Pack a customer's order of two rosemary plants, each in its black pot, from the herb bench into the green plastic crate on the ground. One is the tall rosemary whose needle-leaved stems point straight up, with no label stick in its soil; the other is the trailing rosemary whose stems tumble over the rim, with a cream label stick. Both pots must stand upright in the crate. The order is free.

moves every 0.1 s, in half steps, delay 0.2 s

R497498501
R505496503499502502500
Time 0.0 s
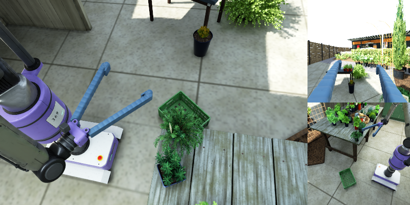C561 R460664371557507582581513443190e375555312

R516496503496504505491
R534496508491508509500
R553494510489514514492
R567494512487520518500
R575494510485526522491
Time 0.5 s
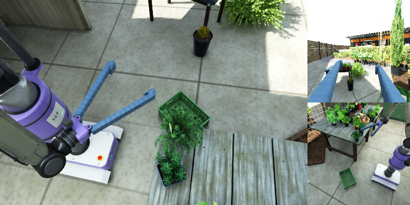C561 R466664372559513579578515439176e374552316

R577494506485530522500
R573494504485530522491
R571496501488532521500
R565496498490534520491
R561496498490534520500
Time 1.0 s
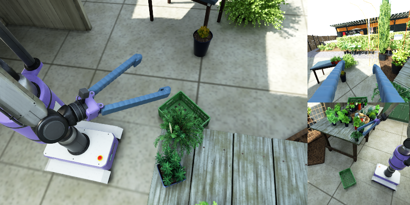C561 R486664375570535562559521422155e365537340

R555496496490534520490
R552498494493536519500
R547502494494536517491
R543504494494536517500
R541502493494534517490
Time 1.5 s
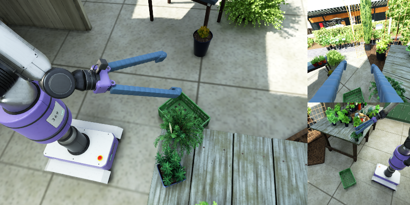C561 R503664374577552538529524407131e356529360

R537504493495534515500
R534506494495536515491
R531506495495536515500
R528502498494534513493
R525504499494534513500
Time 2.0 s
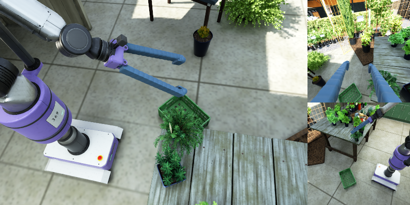C561 R513667372575565511495522403108e353527372

R523502498493536510500
R521500499493536510500
R521496499491534509500
R517498502490534506500
R513500504488534506500
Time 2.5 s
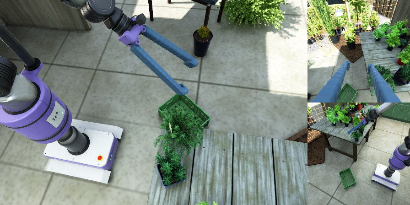C561 R520669372566573483461515409101e360529382

R510498507488534503500
R507498508488536503500
R505498509487536500500
R503500512487534500500
R500498513485534499500
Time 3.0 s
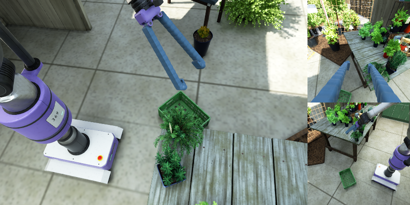C561 R523669373552573456433504426101e375537395

R496500513483534498500
R493504514484534497500
R491506514484534497500
R489508513483534494500
R487512514483534494500
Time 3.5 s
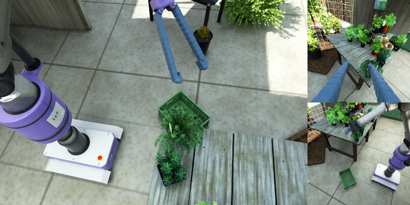C561 R522670377535566434413496451101e394551410

R483516512483534494500
R480520508483534494500
R480528506483532494500
R479532503483532494500
R478534500483532494500
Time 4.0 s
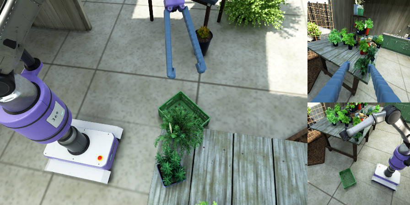C561 R519675380513555418402496482101e412572425

R477536498485530495500
R480530495488522497500
R485518495492514498500
R490508497495508497500
hold
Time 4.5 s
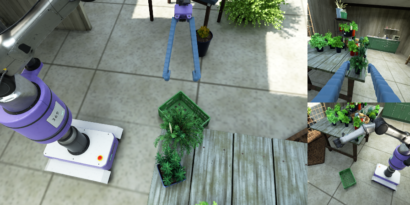C561 R513684381493545411400499507101e427597432

hold
hold
hold
hold
hold
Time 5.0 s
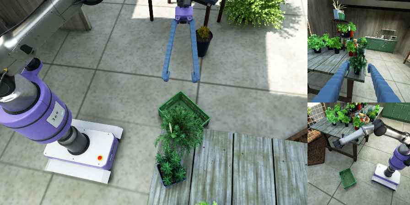C561 R513685380491544411400500510101e429601433

R496494500
hold
R498494499
hold
hold
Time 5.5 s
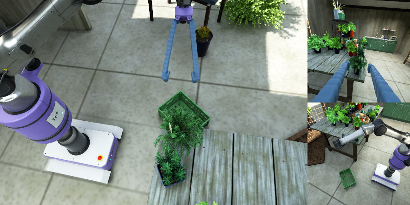C561 R512685380492544411400500510101e429601433

hold
R497502501e502510501
R497514501e502520501
R497526501e502532501
R497534501e502540501
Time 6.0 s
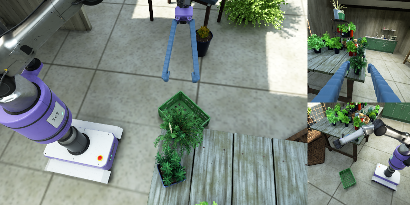C561 R513686380491544411400500510101e429601432

R497544501e502548501
R498552499e504552502
R498550499e504550502
R498542499e502546501
R497536501500500500500e500542500
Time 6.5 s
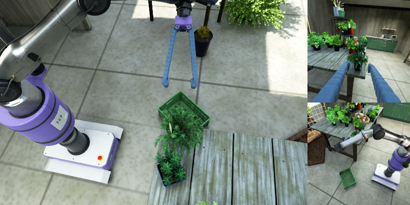C561 R513699380491544411400500510101e429612433

R497536501e500542500
R497538501e500542500
R497540501e500544500
R498538499e500542500
R498536499e500542500
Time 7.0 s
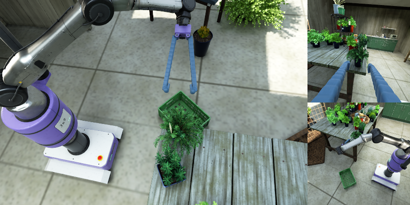C561 R512710380491544411400500510101e429624433

R498540499e500544500
R497540501e500544500
R497540501e500544500
R497538501e500544500
R498532499e500542500
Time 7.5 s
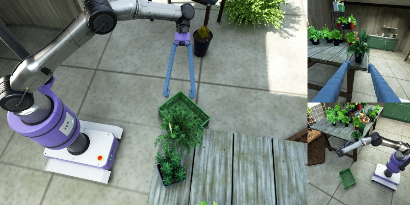C561 R512722380491544411400500510101e429636433

R498522499e498534499
R498510499
hold
hold
hold
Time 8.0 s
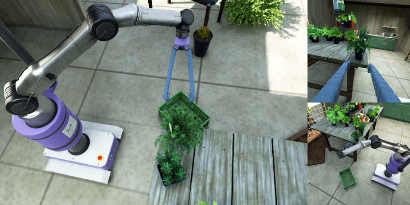C561 R512729380491544410400500510101e429645432

hold
R497496501
R496498494
R495504482500498500500
R491512463498496499500
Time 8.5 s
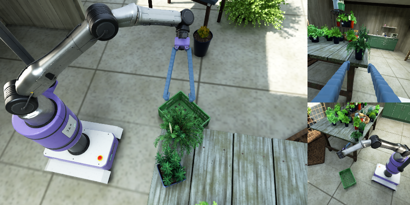C561 R512729380491544410400500510101e429645433

R488522441497496501500
R486524427497496501500
R488520423500496500500
R489510426
R491504427
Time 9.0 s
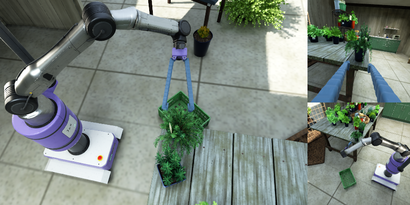C561 R510735366494541409400500506101e428640427

R494502429
R494498429503500499500
R494498433507498499500
R495496442512498499500
R496496449516500499500
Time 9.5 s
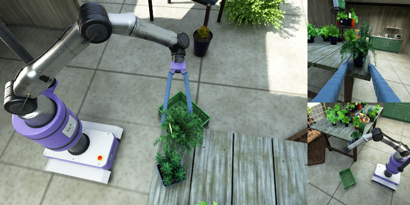C561 R509736346495542410400500505101e428632416

R497498452521500499500
R496498458521500499500
R496496471518500500500
R499496484512500499500
hold
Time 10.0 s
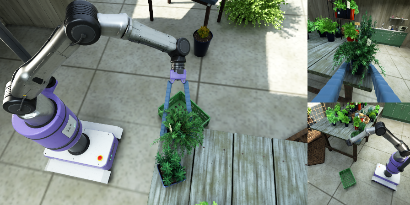C561 R508737333496556417400500505101e423621403

hold
hold
R498498499500500500490
R498496499500500500490
R498496499500500500490
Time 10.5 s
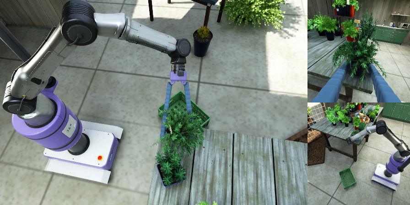C561 R508737331496558419400500505101e421618400

R497496501502500501490
R497496501502500501490
R498496499500500500490
R498496499500500500490
R497496501500500500490
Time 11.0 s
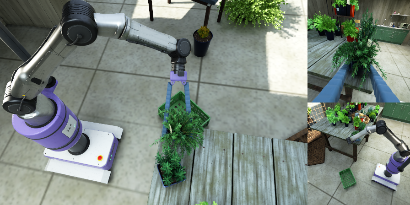C561 R508737331496559419400500505083e421618400

R497496501501500498490
R497496501500500500490
R497496501502500501490
hold
hold
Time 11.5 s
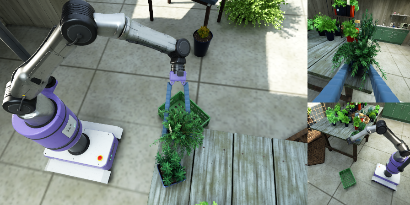C561 R508737331496558419400500505080e421618400

R498484499
R499468502
R500444513
R501426529500498500500
R504428551498494499500
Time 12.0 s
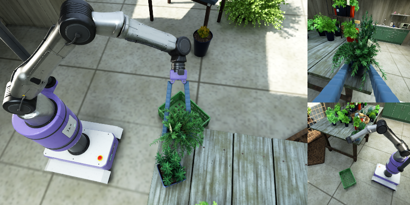C561 R508733332496559420400500505080e420617399

R506448570500490500500
R514476591500486500500
R518498602502484501500
R521512603502482501500
R520520601503480499500
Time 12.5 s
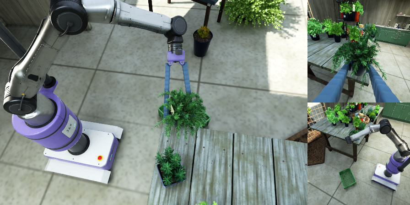C561 R511721350504560420400500496080e413611406

R520526601504478500500
R520532601504478500500
R521540594506480501500
R523546591504480500500
R522552588504478500500
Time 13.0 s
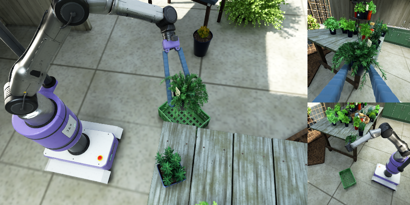C561 R517729378519561423403500477080e410613420

R521558586504478502500
R522560579504480502500
R523564577504480500500
R522570575504480500500
R521572572504480500500
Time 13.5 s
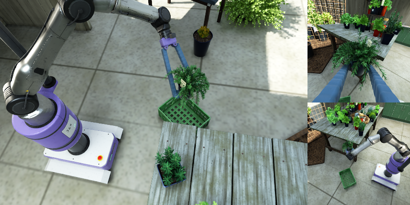C561 R524746401532563429409499459080e411619432

R522576566504480500500
R521578563504480500500
R520580561504480500500
R521582559504480502500
R520584556502482501500
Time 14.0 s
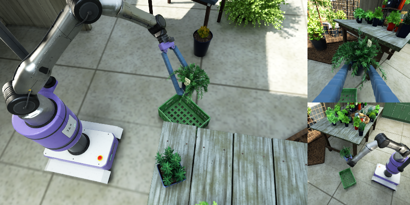C561 R530768420543564437418499443080e414629442

R521586552503482499500
R521588548503482499500
R520588547504482500500
R520590545504482500500
R519590543503482499500
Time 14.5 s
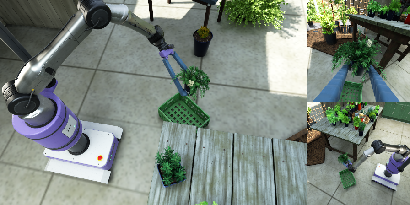C561 R536793434552565445428499431080e419645451

R519592543502482501500
R519592543502482501500
R519592540503482499500
R519590540503482499500
R516590541504482500500
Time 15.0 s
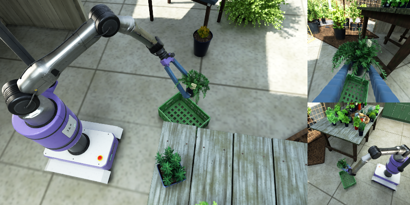C561 R542820447559566454439498421080e424663457

R516592541504482500500
R515592538503482499500
R512594539503480499500
R510594538503480499500
R509594537504480502500
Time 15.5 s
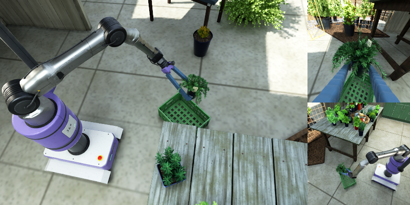C561 R546847458564568464452499412080e428684460

R505596536504480502500
R501596534502478501500
R492594531503478499500
R480588524504478502500
R466566510504478502500
